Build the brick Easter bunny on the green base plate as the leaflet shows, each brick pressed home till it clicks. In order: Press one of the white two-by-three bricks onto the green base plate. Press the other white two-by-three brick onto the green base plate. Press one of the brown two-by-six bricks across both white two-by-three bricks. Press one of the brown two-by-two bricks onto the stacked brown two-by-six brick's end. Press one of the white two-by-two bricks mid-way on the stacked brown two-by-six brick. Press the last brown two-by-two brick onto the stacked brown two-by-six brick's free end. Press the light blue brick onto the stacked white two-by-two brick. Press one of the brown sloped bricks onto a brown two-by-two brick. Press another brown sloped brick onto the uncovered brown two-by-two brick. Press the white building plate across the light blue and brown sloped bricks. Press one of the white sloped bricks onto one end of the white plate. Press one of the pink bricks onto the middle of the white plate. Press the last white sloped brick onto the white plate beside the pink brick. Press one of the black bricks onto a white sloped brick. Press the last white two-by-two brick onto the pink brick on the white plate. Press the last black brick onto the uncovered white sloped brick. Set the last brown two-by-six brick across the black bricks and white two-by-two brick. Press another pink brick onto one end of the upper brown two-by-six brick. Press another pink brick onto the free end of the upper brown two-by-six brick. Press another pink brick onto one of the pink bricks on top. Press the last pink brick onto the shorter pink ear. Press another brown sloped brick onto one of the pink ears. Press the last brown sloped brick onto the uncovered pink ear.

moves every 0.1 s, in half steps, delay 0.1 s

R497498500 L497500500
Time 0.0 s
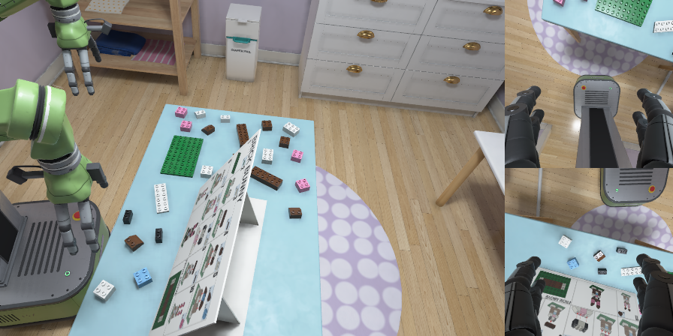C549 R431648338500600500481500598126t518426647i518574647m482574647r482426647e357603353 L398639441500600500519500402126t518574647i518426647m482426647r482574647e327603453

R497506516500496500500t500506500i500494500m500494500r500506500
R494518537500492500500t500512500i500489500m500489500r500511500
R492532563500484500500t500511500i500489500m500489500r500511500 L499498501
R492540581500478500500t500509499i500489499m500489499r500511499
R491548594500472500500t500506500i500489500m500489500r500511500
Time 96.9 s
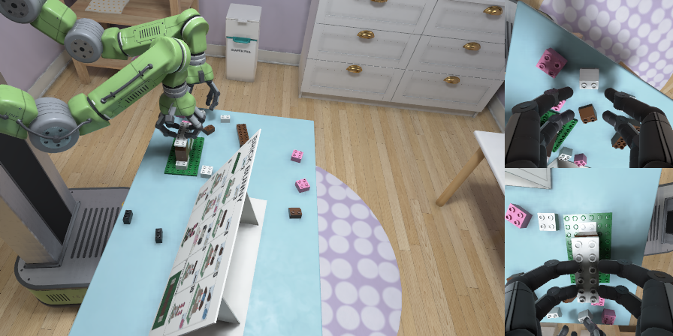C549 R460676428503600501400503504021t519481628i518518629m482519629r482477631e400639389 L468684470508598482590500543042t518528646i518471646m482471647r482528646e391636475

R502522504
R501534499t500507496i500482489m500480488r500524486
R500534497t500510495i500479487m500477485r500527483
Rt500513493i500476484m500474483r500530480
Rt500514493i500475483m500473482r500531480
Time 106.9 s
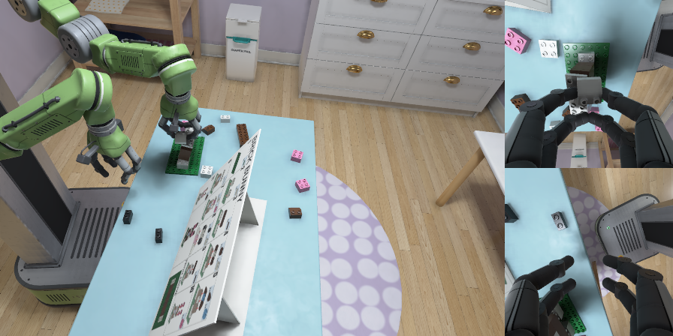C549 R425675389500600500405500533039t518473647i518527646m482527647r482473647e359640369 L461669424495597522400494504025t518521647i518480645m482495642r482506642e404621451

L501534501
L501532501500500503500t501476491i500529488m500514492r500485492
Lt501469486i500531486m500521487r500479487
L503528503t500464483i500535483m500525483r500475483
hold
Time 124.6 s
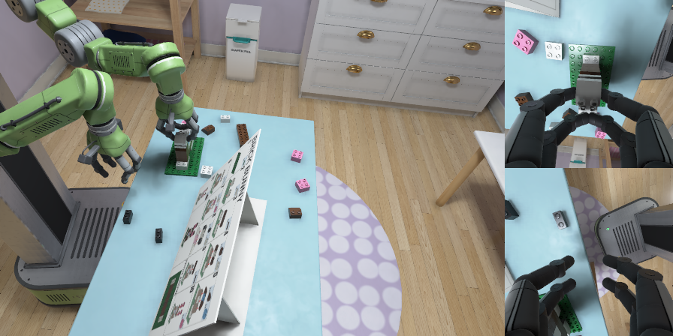C549 R425675388499600500404499529038t518473647i518527647m482527647r482473646e359637369 L460670423504598518400504500024t518519645i518479646m482496640r482505640e399626453

L504518498
L504528501
hold
L503522503
hold
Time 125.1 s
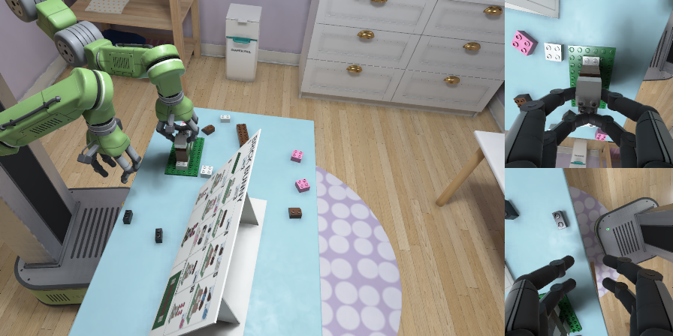C549 R424675389500600500404500529038t518473647i518527647m482527647r482473646e359637369 L460672423504598518400504500024t518519645i518479646m482496640r482505640e399627453

hold
L504516501501500501500t500482493i500527489m500516491r500484491
L504512501500500500500t500499500i500501500m500501500r500499500
L504510501t500501500i500499500m500499500r500501500
L504508501t500501500i500499500m500499500r500501500
L503506500t500501500i500499500m500499500r500501500
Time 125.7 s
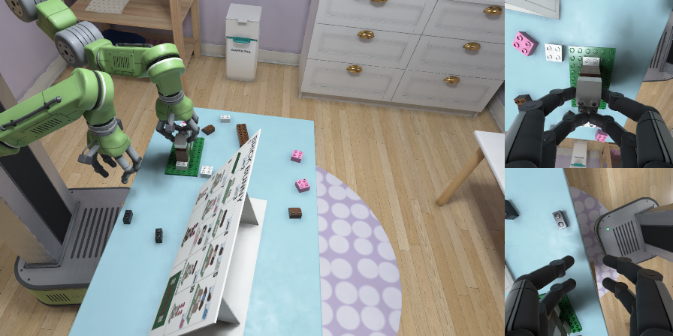C549 R425675389499600500404499529038t518473647i518527647m482527647r482473646e359637369 L460672423504599516400504500028t518521646i518477646m482494642r482507641e398627454

R506500502 L503500500t500502500i500498500m500498500r500502500
R525494508500502500500 L503482500t500508500i500493500m500486502r500514502
R548488516501506499500 L506464502t501508501i500492500m500483504r500517504
R572480521503508500500 L514448518499498501500t501505501i500495500m500483504r500516504
R588474524503510500500 L525448538496498502500t501501501i500500501m500489503r500511503
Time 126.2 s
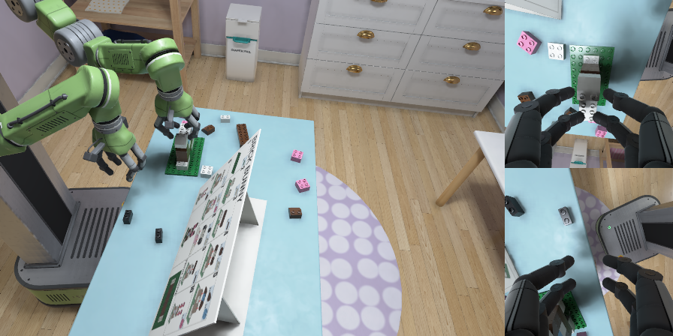C549 R429673390500600500405500530038t518473647i518527647m482527647r482473646e364637371 L460667423505598517400505500041t518528646i518471646m482483643r482517643e399625453

R598470528504512498500 L538476563494496500500i500502500m500494501
R601470531503514497500 L547514582495496503500m500496501
R601470531503516497500 L549540589492496503500i500501500r500502501
R601470531505516497500 L551550588492496503500
R601472528505516497500 L549554586492494501500r500501500e494520534
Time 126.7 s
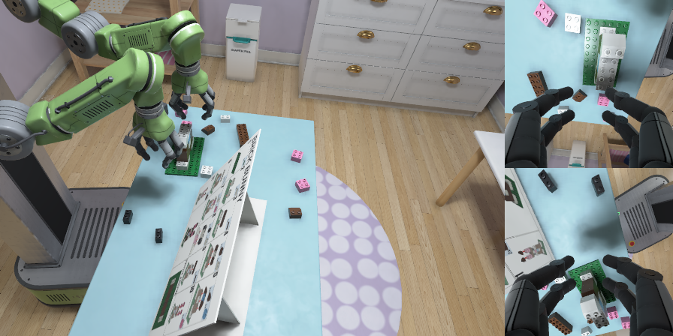C549 R453665397501600503409499541038t518473647i518527647m482527647r482473646e388632377 L469663440502599511400503497042t519529647i518471646m482472646r482528646e403623460

R601474528504516496500 L549556583492494501500
R601476531504516496500 L548556585492496501500
R601480531505516494500 L548554585492496501500
R602500529504516496500 L546552581494496500500
R598526528504514496500 L544550574494496500500
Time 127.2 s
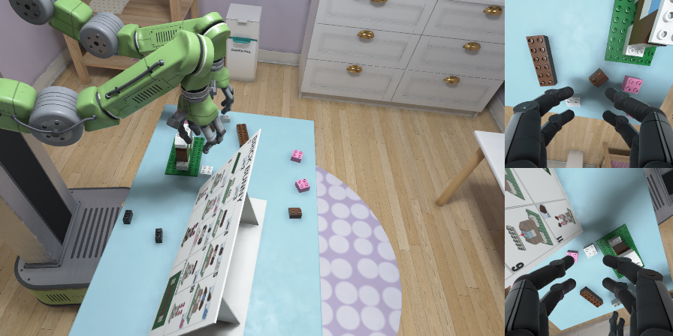C549 R479657404504600507416499554038t518473647i518527647m482527647r482473646e413627383 L480676462500600503400500492042t519529647i518471647m482471647r482529646e409627468

R576564522504514496500 L536542556
R551592515504512496500 L525534538499498499500
R525604508504510496500 L514522518
R509600502504508496500 L506510505
R503584500
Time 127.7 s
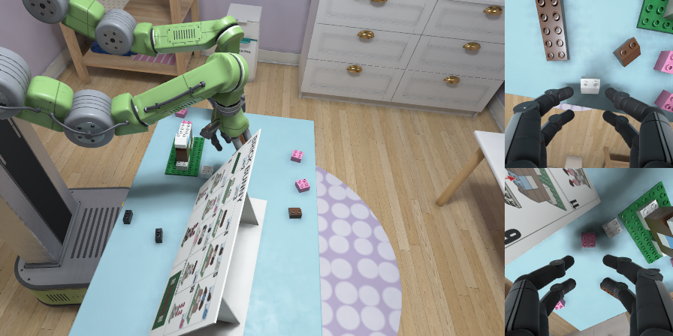C549 R496671409506599509423499563038t518473647i518527647m482527647r482473646e424632386 L488685475499600500401499490042t519529647i518471647m482471647r482529646e415627474

R503564500
R503538500
hold
R504508501
hold
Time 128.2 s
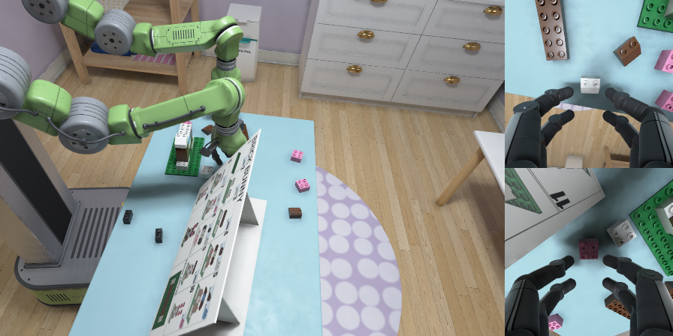C549 R496684409508599510424499565038t518473647i518527647m482527647r482473646e421635385 L487685475500600500401500490042t519529647i518471647m482471647r482529646e414628474

R504508501
R503524500
R501540499
R501546499
R504540498t500503500i500497500m500497500r500502500
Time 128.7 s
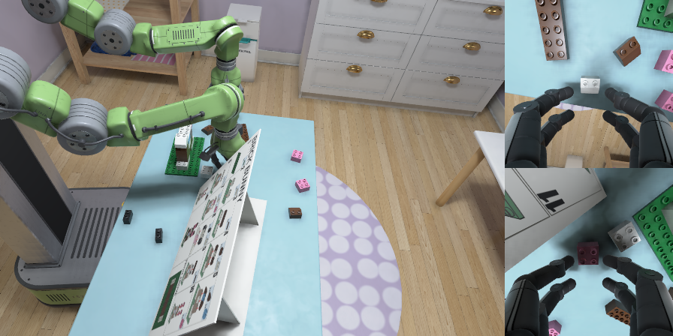C549 R495689409508599510424499565038t518473647i518527647m482527647r482473646e420636385 L487685475500600500401500490042t519529647i518471647m482471647r482529646e414628474

R504528501t500505500i500492500m500494500r500508500
R504516501t500505500i500495500r500510500
Rt500505500i500495500m500494500r500505500
Rt500501500i500499500m500494500r500505500
Rt500507498i500489497m500490497r500509497
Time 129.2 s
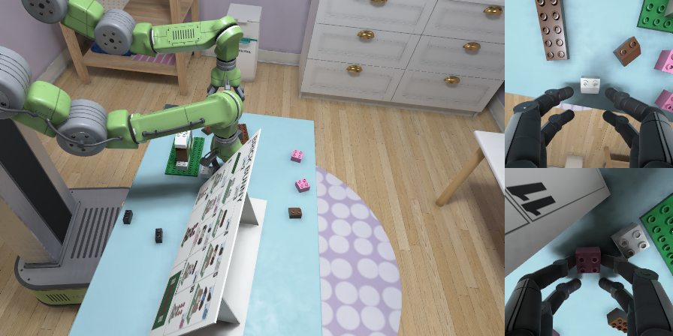C549 R495693409508599510424500565029t518478647i518523647m482521647r482481646e420637385 L487685475500600500401500490042t519529647i518471647m482471647r482529646e414628474

R504504501t500521491i500470486m500473487r500527487
R504484501t500532483i500455473m500460474r500540474
R504460501500498500500t500534481i500454470m500465475r500535475
R498434506500490500500t500534482i500454471m500471480r500529481
R489418512499482501500t500533483i500454472m500472481r500528482
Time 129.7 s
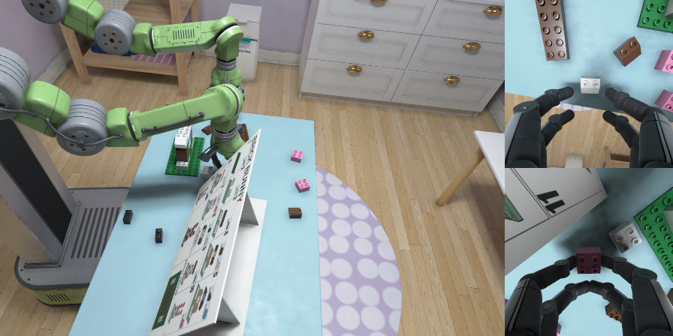C549 R495686409508599510423500564025t518480646i518521646m482505640r482496640e420636385 L487685475500600500401500490042t519529647i518471647m482471647r482529646e414628474

R474412523499472501500
R461416532499464501500i500455473m500472482r500527482
R446426540499458501500t500532484
R433438548501456501500t500531484i500456474m500473483r500526483
R424458556500456503500t500531485i500456475r500525484
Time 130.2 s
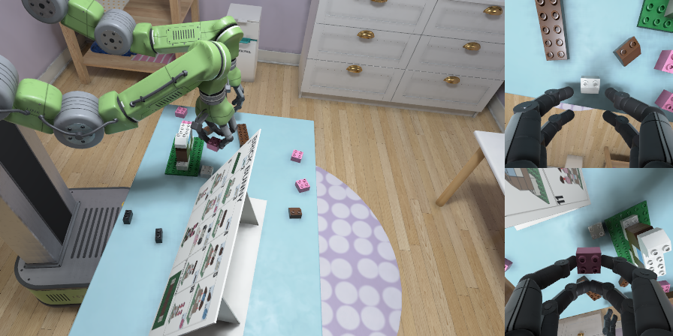C549 R484663416506599511408501539025t518480646i518521646m482506641r482496641e418633387 L487685475500600500401500490042t519529647i518471647m482471647r482529646e414628474

R419480559500456503500t500530485i500457475m500474483
R418504556500460503500
R426524550500468503500i500458476m500475484r500524484
R448532537500478503500
R470532524500488503500
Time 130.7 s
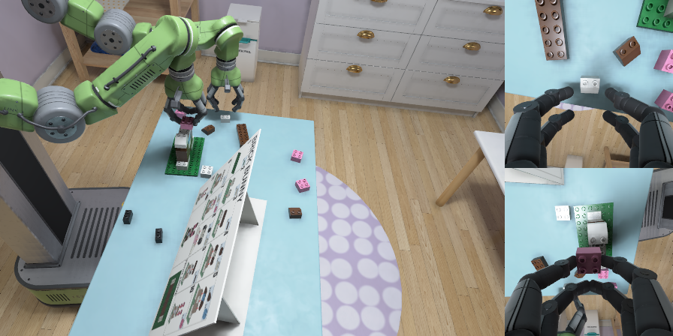C549 R463661430501599513400500506025t518480646i518521646m482506641r482496641e406632389 L487685475500600500401500490042t519529647i518471647m482471647r482529646e415628474

R488524511
R499514504
hold
Re464462484
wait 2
R504508501
